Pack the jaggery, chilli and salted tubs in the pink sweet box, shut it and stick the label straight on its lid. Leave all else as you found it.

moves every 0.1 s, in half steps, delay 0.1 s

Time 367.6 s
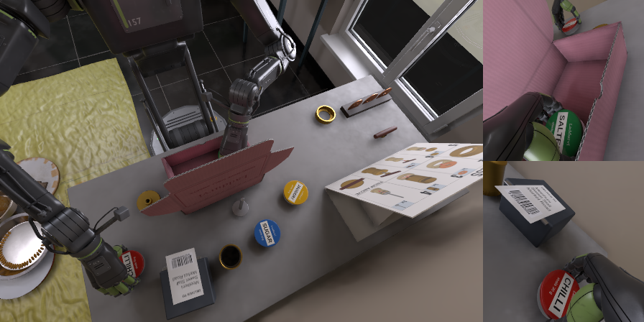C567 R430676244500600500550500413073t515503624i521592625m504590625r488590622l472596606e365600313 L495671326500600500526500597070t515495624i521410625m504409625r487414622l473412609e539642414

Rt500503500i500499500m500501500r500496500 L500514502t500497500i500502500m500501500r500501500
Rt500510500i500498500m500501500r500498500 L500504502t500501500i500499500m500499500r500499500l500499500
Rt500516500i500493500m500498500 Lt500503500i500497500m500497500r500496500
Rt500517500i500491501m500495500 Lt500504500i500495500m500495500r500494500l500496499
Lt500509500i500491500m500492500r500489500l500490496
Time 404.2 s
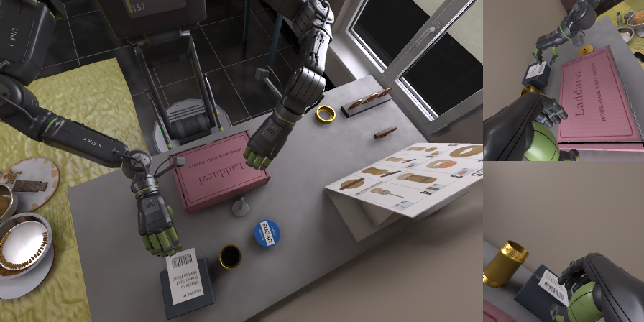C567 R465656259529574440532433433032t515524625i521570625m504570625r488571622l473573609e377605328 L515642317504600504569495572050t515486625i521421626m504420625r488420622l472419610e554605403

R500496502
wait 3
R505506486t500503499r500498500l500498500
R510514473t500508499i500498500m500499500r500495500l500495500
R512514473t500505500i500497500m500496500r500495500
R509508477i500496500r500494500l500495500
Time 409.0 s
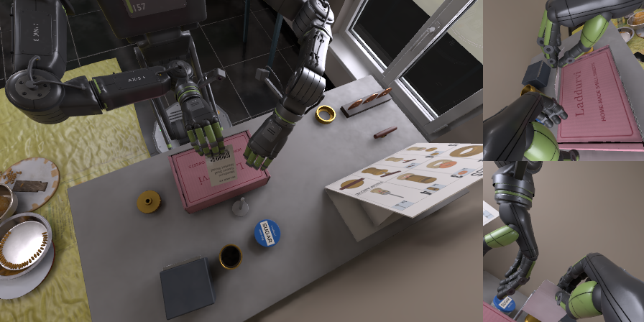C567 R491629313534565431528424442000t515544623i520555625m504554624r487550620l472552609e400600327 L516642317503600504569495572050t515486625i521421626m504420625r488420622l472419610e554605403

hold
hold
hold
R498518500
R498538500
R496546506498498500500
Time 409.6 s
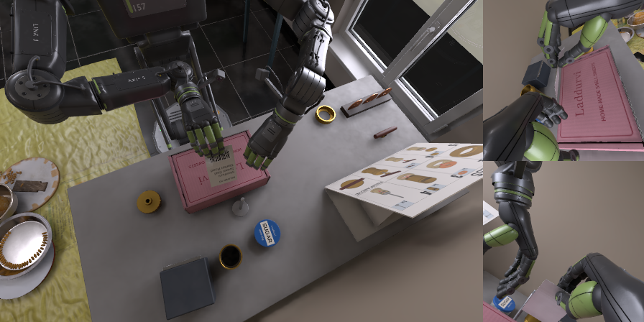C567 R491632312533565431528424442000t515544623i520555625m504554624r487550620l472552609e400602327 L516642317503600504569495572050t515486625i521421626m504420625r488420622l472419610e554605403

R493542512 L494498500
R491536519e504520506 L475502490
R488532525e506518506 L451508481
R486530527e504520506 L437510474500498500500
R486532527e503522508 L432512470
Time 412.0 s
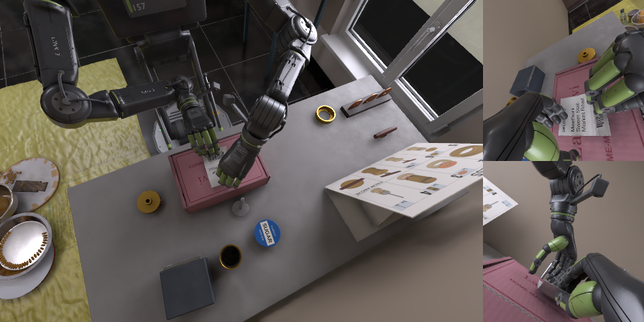C567 R487652323534564431529423443000t515543623i521554625m504554624r487550620l472552609e401615332 L498654307504600504568495573050t515486625i521421626m504421625r488420622l472419610e542611391

L500520502
L502520504
Rt502511496 L499518510i500496501
L495518520i499496500m500498501
L490518529i500495500
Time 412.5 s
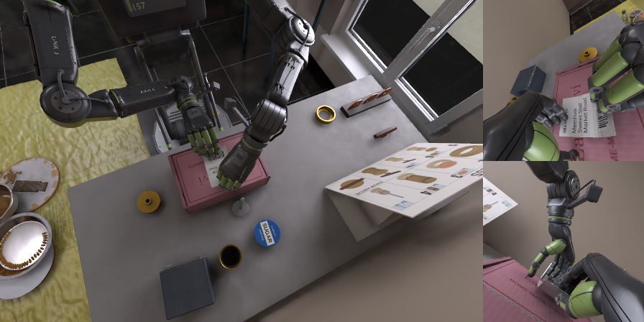C567 R487652323534564431528423443000t516543623i521554625m504554624r487550620l472552609e401615332 L497655306502600502568497573049t515486625i521423625m504421625r488420622l472419610e542612392

L486516537
hold
L500516504
Ri499490496m500497499 L504516494i501500501m501499502
Li501500501
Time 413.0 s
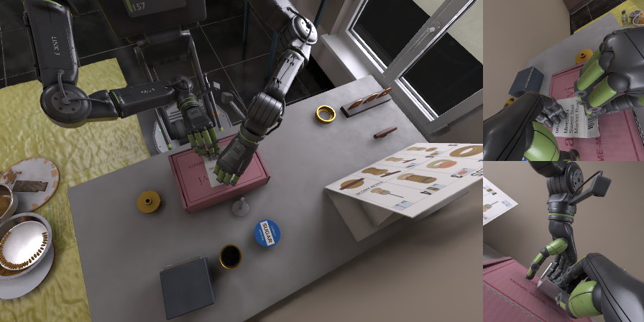C567 R487652323534564431528423443000t516543623i521554625m504554624r487550620l472552609e401615332 L495655310502600502568497573049t515486625i521420625m504422624r488420622l472419610e543613393

Li500499501m500496502
L504516500504498496500
Lm500495502
Lm499494502
Rt501510496i500491496 Lm499493502
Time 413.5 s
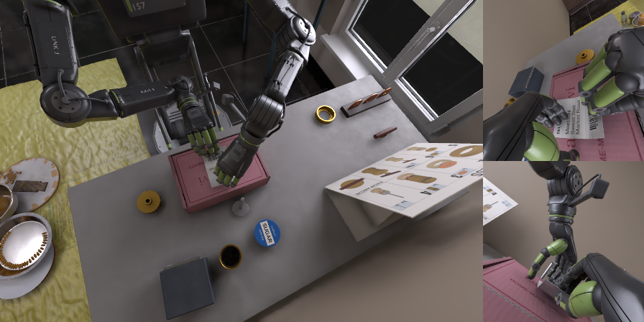C567 R487652323534564431528423443000t516543623i520554625m504554624r487550620l472552609e401615332 L496655309502600502568497573048t515486625i522421626m505423625r488420622l472419610e543612393

Rt500505499i500496499m500499500 Li499498501
Rt500499500i500501500m500501500 Li498498500m499492502
Rt500497500i500503500m500503500r500503500l500503500 Li498497500
Rt500495500i500505500m500505500r500505500l500505500
Rt500487500i500511500m500510500r500511500l500515500 Li499498500m499491502
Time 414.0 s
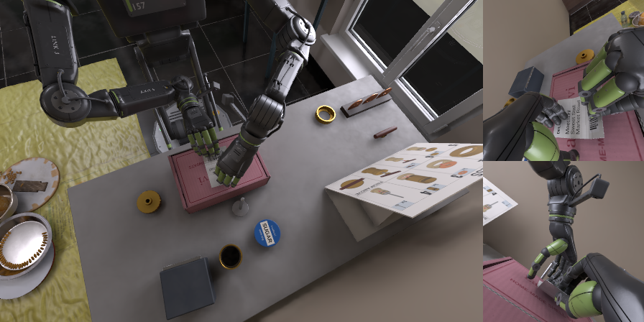C567 R487652323534564431529423443000t516541623i521556625m504555624r487551620l472554609e401615332 L496655309502600502568497573049t515486625i521421626m504423625r488420622l472419610e543612393

Rt499485500i500508500l500512500
Rt499486500m500506500r500511501
Rt498490500i500502500l501504500 L504516504i500499500m499491502
Rt498493501m500501501
hold
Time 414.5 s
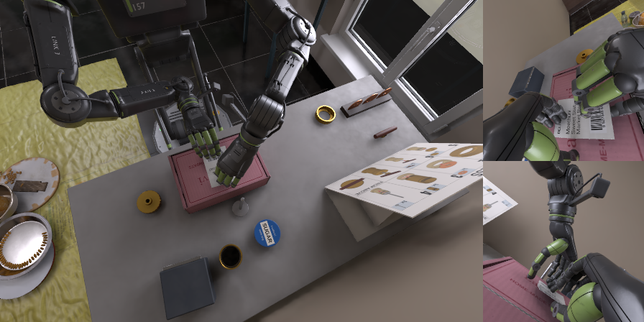C567 R487653322534564431528423443025t516525624i521565625m504565625r487566621l472568610e401615332 L496655309502600502568497573051t515486625i521420625m504420625r488420622l472419610e543612393

R496496506t498498500 Li500501500
R495496510t498500500 Li500501500
R493494514t497501500
R493496514t500504501e502496498 Lm499494502
R493496514t501505500
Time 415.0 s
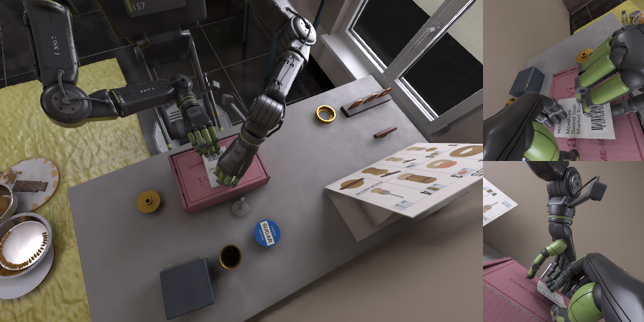C567 R486652324534564431528423443027t514523624i521566625m504565626r487566621l473568610e401615332 L496655309502600502568497574051t515486625i521419625m504419625r488420622l472419610e543612393

R495496516502500500500t501500500i500504501m500504500r500504500l500504500 Li500502500
R489492519510496505500t501487500i500515501m500515500r500512500l500513500
R481488521521490511500t500487500r500513500 Lm499495502
R462476506531490516500r500510500l500510499e441454474 L502514504
R439462484537494520500t500501500i500499500m500499500r500501500l500500499e418436473 Li500502500
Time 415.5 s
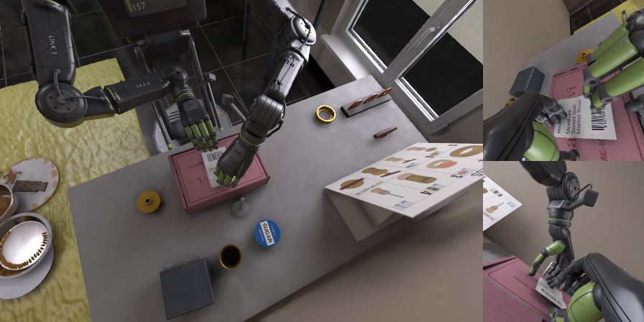C567 R482650329533573440536431436049t515515625i521579626m504579626r487578621l473580610e395611329 L496655309502600502568497574051t515486625i521420625m504420625r488420622l472419610e543613393

R420452465535496518500t500491500i500508500m500509500r500510500l500509499e393422479 L502516504
R409448450529498516500t500479500i500520500m500521500r500520500l500516497e374420492 Li500502500
R406448440521500511500t500473498i500526498m500526500r500523500l500520494e369424510 Lm499495503
R408450436515500509500m500518499e370434526 Li501502500
R419456443512500507500r500508500l499507496e390444533
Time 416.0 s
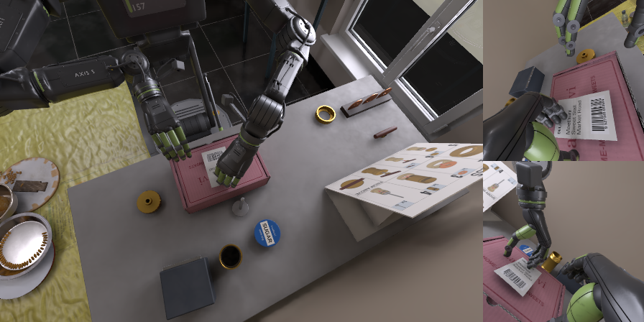C567 R459638318522590462545456423094t515492624i521602625m504602626r487600622l473599605e363591329 L496655309502600502568497574050t515486625i521421625m504421625r488420622l472419610e543612393

R433464454510500505500r500505500 Li501500500
R458476471506500504500m500501500l499504498 Li500499500
R485488487502502502500 L506516506
Li499499500m500494502
hold
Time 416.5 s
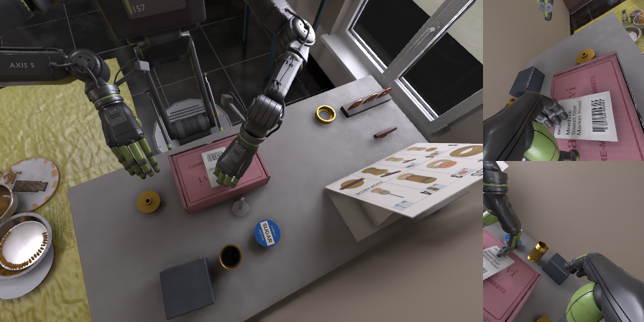C567 R447632309519593468547462420096t515488623i521606624m504606625r487607622l472604603e350585334 L495655309503600502568497574049t515486625i522421625m504421625r488420622l472419610e543613393

hold
hold
hold
R504500502
hold
hold
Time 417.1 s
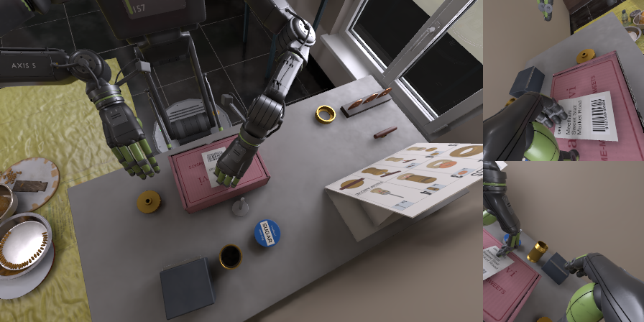C567 R448632309519593467546462420096t515487623i521606624m504606625r487607622l472604602e351585334 L496655309503600502568497574050t515486625i521421625m504421625r488420622l472419610e543613393

hold
L499514516
L494512532
L487510541
L483510547
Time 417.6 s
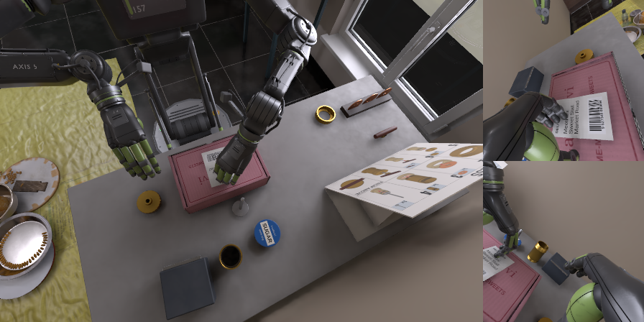C567 R448633309519593468547462420096t515487623i521606624m504606625r487607622l472604602e351585334 L495654312503600502567497574052t515486625i521421625m503416626r488420622l472419610e545614396

L483510547m502499501
L483510545m502501501
L483510543m502503501
L485510545m502504501
L485508545m502504500
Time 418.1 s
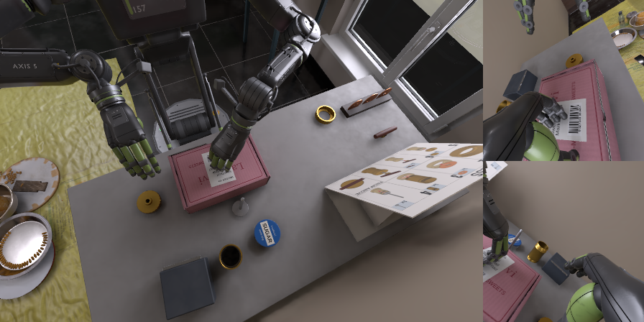C567 R448633309519593468546462420096t515487623i521606624m504606625r487607622l472604602e351585334 L490654322503600502567497574052t515486625i521421625m504417627r488420622l472419610e549616401

L485506545m501504500
L488492537
L494476530t500502500i500497500m501500500r500498500l500497500
L512454525t500514500i500486500m500486499r500486500l500488498
L532440526t500526498i500478500m499476499r500477500l500480494
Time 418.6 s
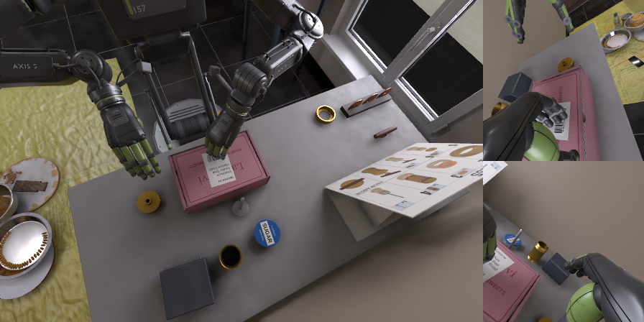C567 R448633309519593468546462420096t515487623i521606624m504606625r487607622l472604602e351585334 L489650331503600504567495574057t515489625i521416626m505417626r488416622l472414609e552614405

L558438528i500480499m499477499l500483493
L580448533m499486499l500489495
L594456534i500494498r500494499
L594456534i500497499r500496500
L584462531
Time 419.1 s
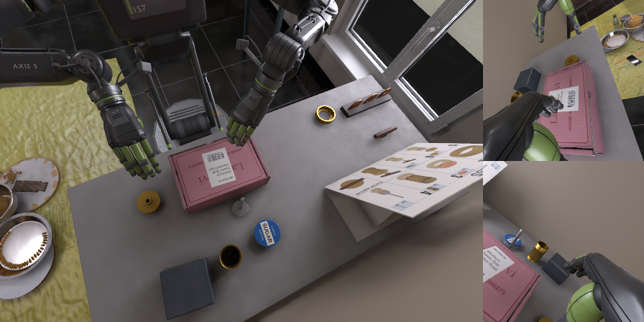C567 R448633309519593467547462420096t515487623i521606624m504606625r487607622l472604602e351585334 L510637339504600504567495574096t515512623i521395624m504394625r487394621l472397603e562606418

L571468526
L545480517
L518492507500500500500
hold
hold
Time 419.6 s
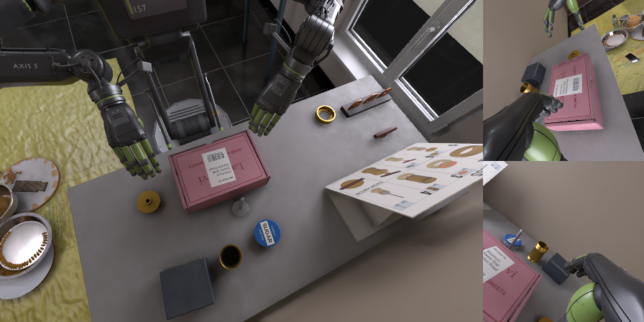C567 R448633309519593468546462420096t515487623i521606624m504606625r487607622l472604602e351585334 L521633342504600504567495574096t515512623i521394624m504394625r487393622l472397603e565604424

hold
hold
hold
hold
hold
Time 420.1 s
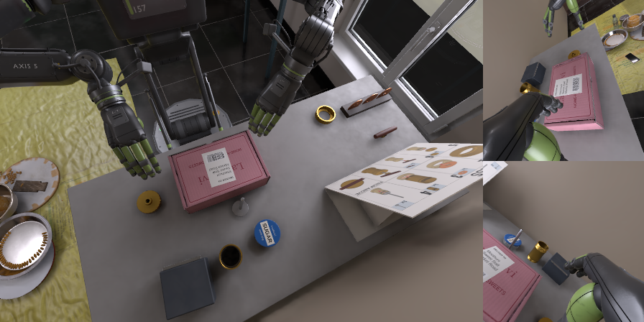C567 R448633309519593467547462420096t515487623i521606624m504606625r487607622l472604602e351585334 L521633342504600504567495574096t515512623i521394624m504394625r487393622l472397603e565604424

hold
hold
hold
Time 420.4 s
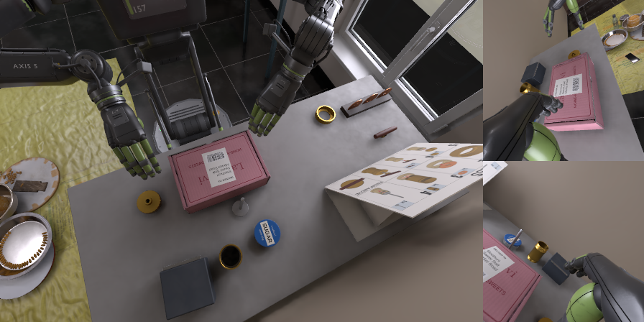C567 R448633309519593467547462420096t515487623i521606624m504606625r487607622l472604602e351585334 L521633342504600504567495574096t515512623i521394624m504394625r487393622l472397603e564604424

hold
hold
hold
hold
hold
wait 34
done
